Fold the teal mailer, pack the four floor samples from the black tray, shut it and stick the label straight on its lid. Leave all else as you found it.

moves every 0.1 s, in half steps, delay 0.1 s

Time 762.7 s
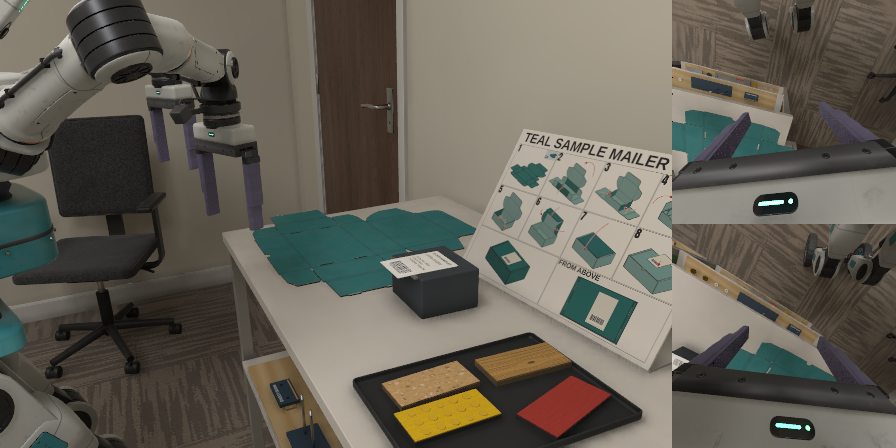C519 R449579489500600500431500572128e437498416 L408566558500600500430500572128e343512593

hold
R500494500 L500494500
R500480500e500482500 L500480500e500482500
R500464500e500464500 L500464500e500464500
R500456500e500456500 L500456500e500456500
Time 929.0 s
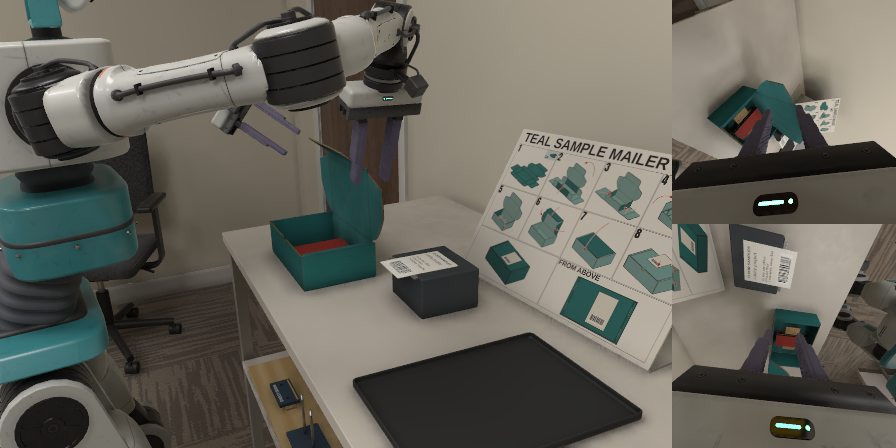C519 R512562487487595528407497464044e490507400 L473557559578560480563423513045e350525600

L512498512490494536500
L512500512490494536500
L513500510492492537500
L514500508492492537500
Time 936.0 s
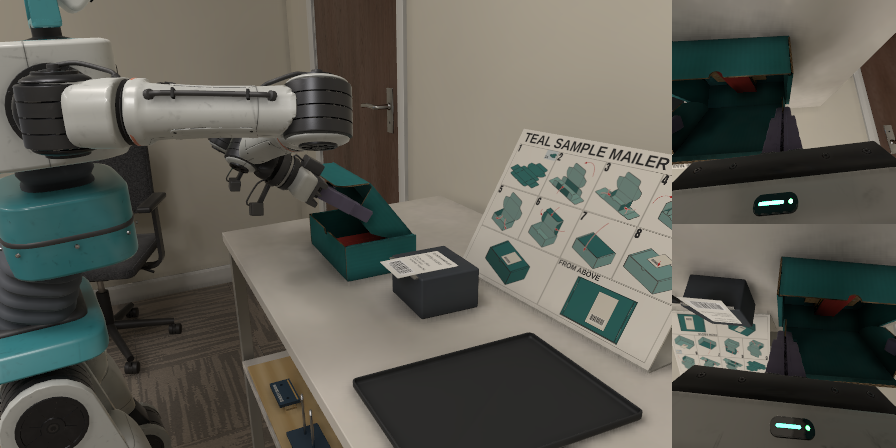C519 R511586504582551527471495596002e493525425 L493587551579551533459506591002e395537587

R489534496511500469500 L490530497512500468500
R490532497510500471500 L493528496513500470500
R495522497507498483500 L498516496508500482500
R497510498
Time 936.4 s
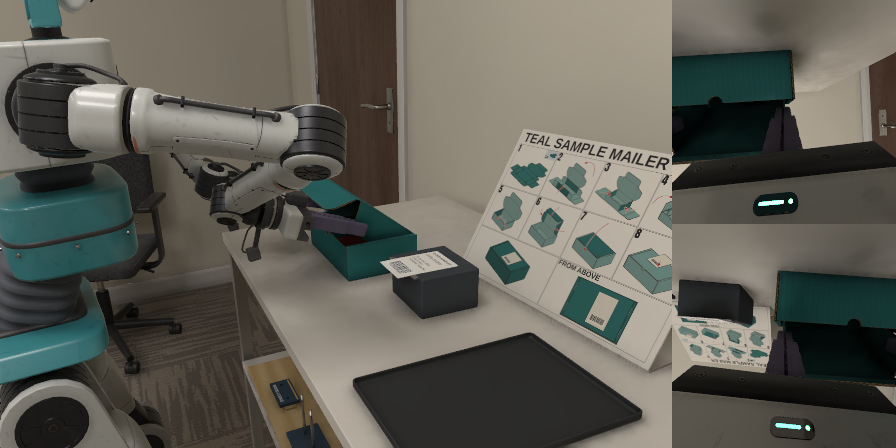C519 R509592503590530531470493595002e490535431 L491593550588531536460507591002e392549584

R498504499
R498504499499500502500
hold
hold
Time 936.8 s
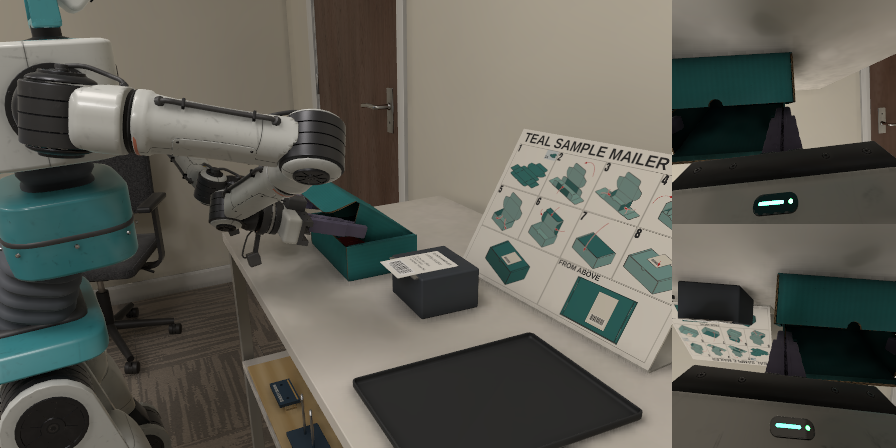C519 R509592503590530531470493595002e490536431 L491593550588531536460507591002e392549584

R500502500496498502516
R500500500494498503500
R500502500494498503500
R498500496
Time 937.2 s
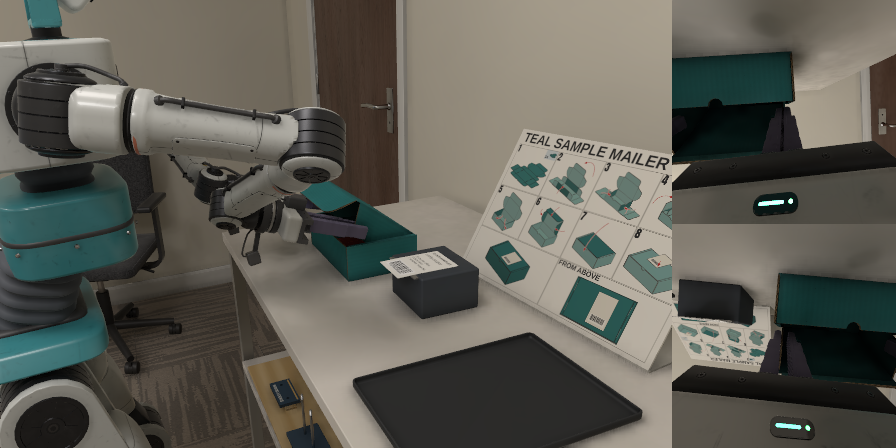C519 R509592503590532531469495595018e491535431 L491593550588532536460507591002e392548585

R482492492e500496504 L500498500
R465484484498498499500e501492505
R462482473492492502500
R473482463488484505500
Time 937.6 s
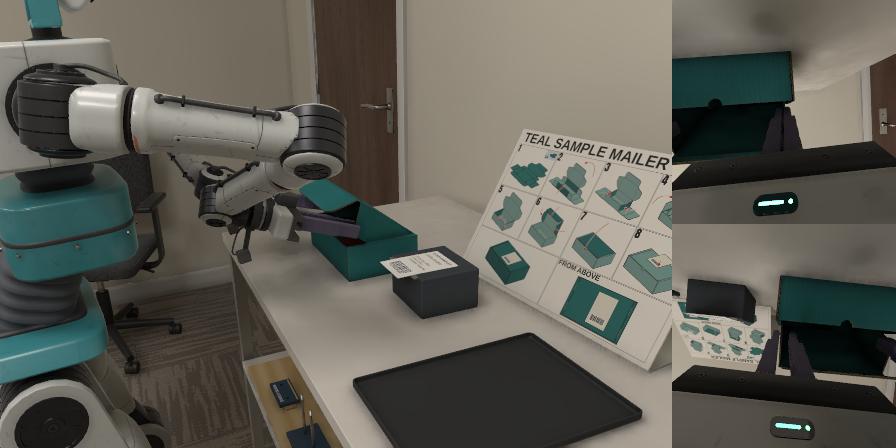C519 R504590500589533532467497594018e491534431 L491593550588532536460507591002e392548585

R493484457483478509500
R506486457481474512500
R510484467481472512500e497454378
R510480478480470514500e483466374
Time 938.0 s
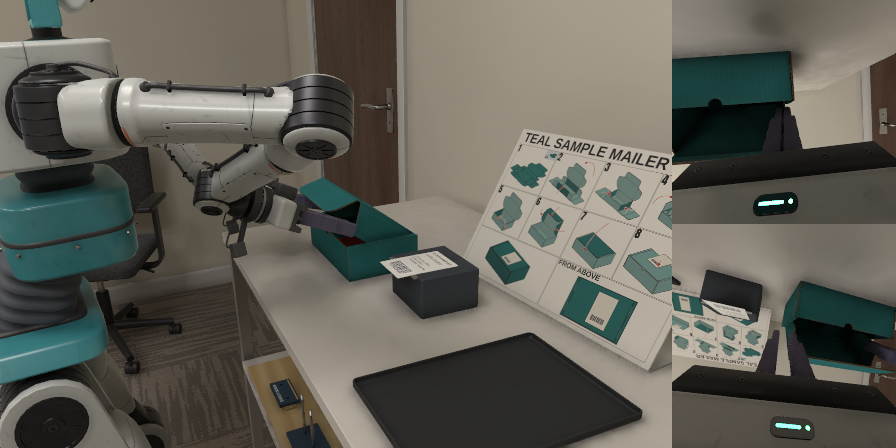C519 R503587491580544542451506587018e493524416 L491593550588532536460507591002e392548585

R509476489479470513500e477456396 Le501502498
R506476497480470511500e477446420
R504476500481470512500e474448434
R503476502480470514500e473462443
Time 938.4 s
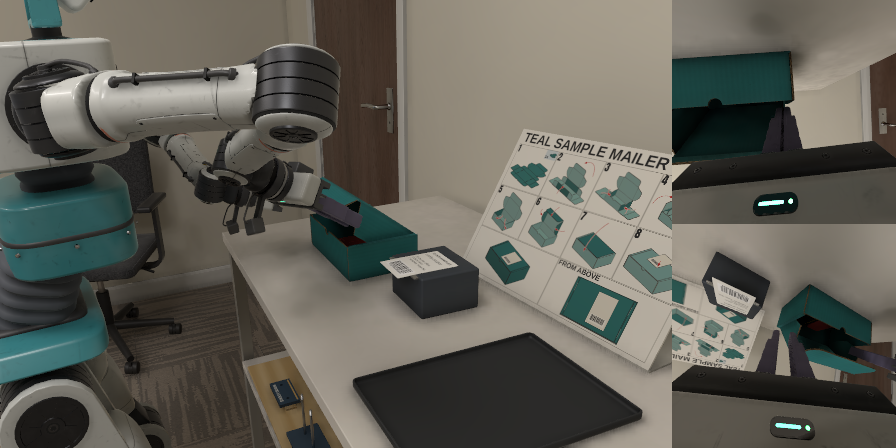C519 R505581489562560551430513570018e487512390 L491593550588532536460507591002e392548585

R504474505480470514500e475466455
R505474507480470514500e480460474
R504476509479470513500
R501478510479470513540
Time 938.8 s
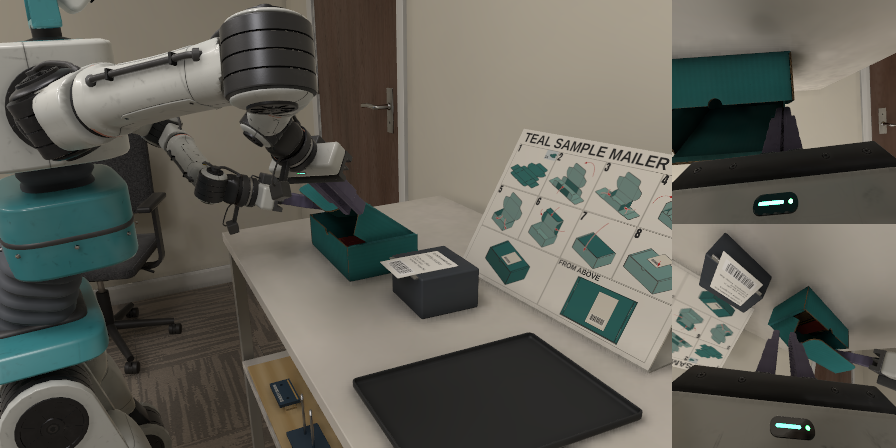C519 R505575491543573553415514550018e483503384 L491593550588532536460507591002e392548585

R499482513480470514540e498466515
R499484518480470514540e505474524
R498486524479470513540e511472541
R495488532480470511540e514474555
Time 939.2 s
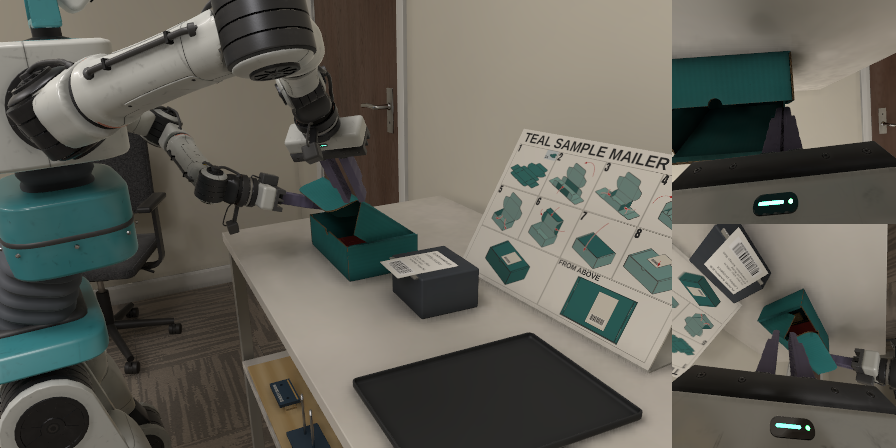C519 R506571495524584548405511528039e484496389 L491593550588532536460507591002e392548585

R493494540480470511540e518480568
R489498547480470514529
R488500553480470514500
R488500553479470513500
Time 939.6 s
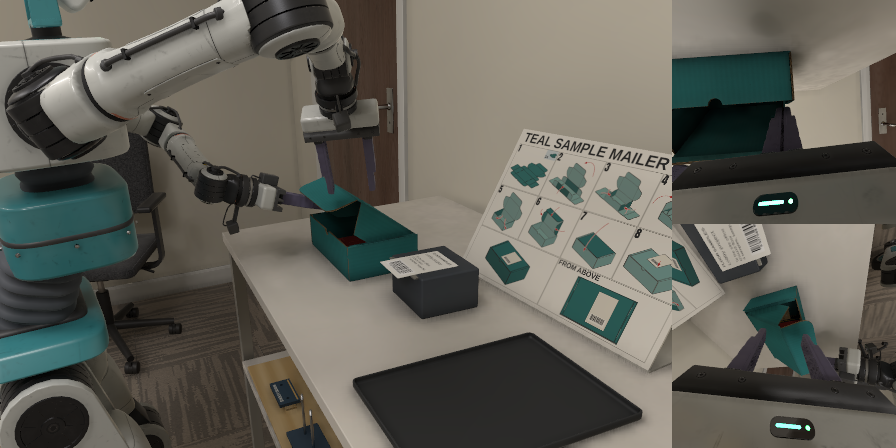C519 R504570503508591540400505507077e487494401 L491593550588532536460507591002e392548585

R488500553480470511500
R488500553481472512500
R489500554481472512500
R489500554481470512500
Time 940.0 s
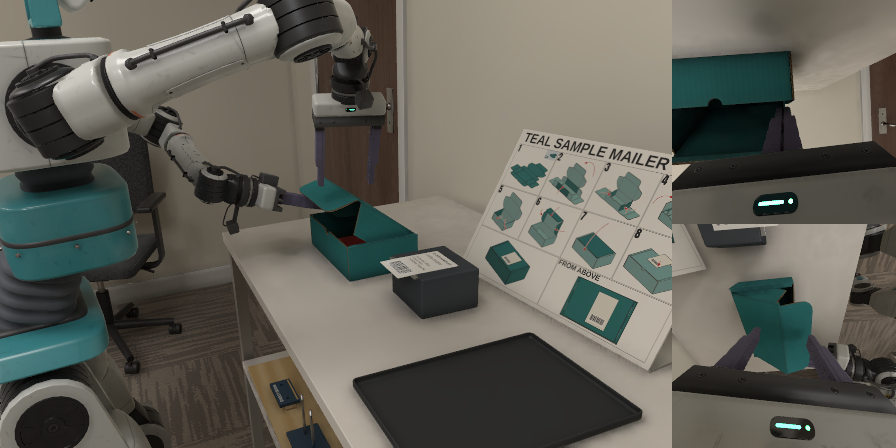C519 R501570515491596525401494485087e490496423 L491593550588532536460507591002e392548585

R489504554481472512500
R490512550482474510500
R489524535490482506500
R489534519495492501500e485518542 L500500500500500500516
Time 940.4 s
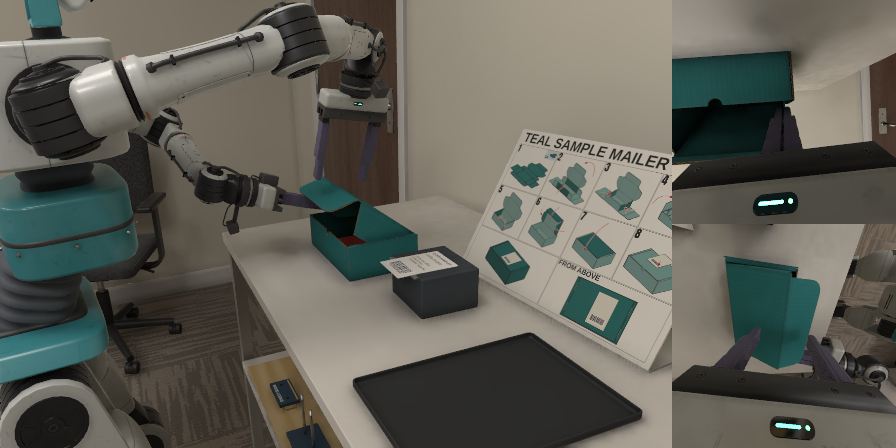C519 R498573527477597507408481465087e484504452 L491593550588532536460507591002e392548585

R494538506498498499500e495512516 L503498502502504501500
R495534504 L506496506503508502500
R496520502 L504498505503506502500
R500510500 L497498501
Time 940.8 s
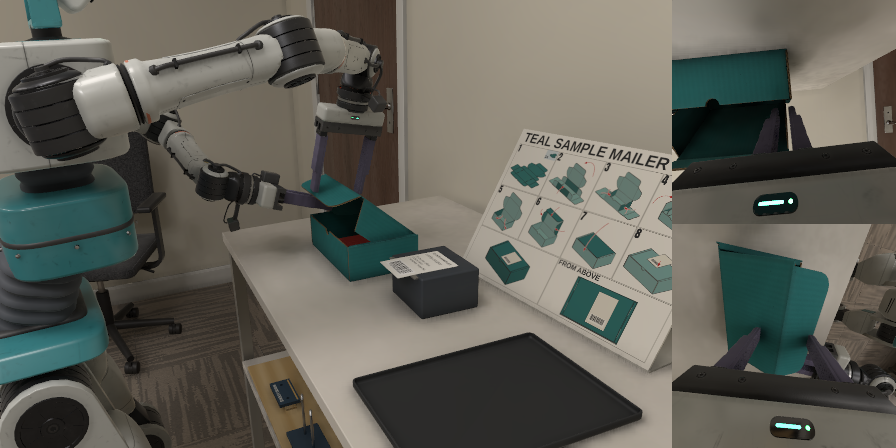C519 R497579528478597506409481464087e483506454 L492592551588532534463504593018e391547586

L481494493e494494506
L464488490502502501500e487492511
L457486503e474490517
R500502500 L460488516502502501500e464488523
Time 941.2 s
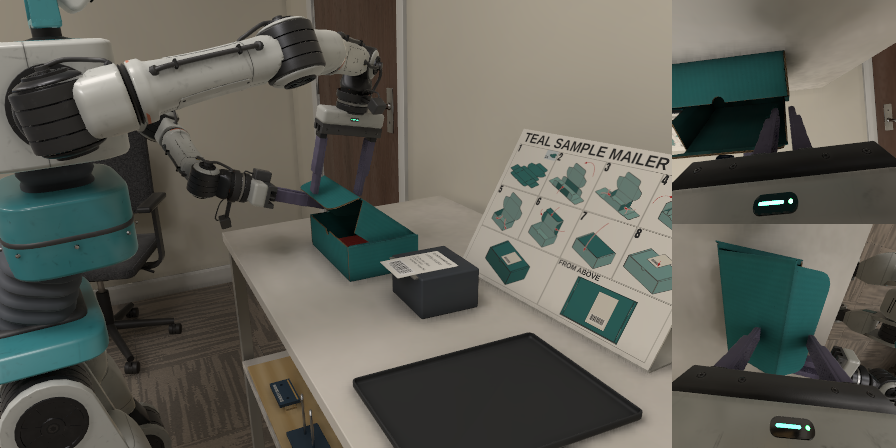C519 R497579528478597507408482464087e484506454 L486590550589533533464503593018e388545588

L485494538501506503500e458474529
L514502548501514505500e457464530
L540508539499522509500e472456523
L554510522500528512500
